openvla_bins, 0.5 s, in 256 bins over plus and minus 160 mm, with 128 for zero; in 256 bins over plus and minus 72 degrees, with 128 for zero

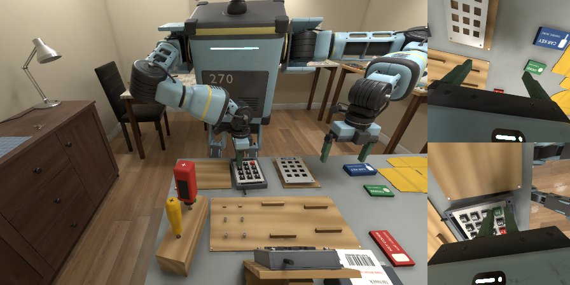R 100 74 770, 3 85 53, -6 -53 85, 22. L 410 49 617, 2 85 53, 100 -2 -1, 110. Base. Camera 510, -3 -85 -53

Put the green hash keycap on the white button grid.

126 115 119 128 127 127 35 119 128 139 128 128 128 255 128 128 128
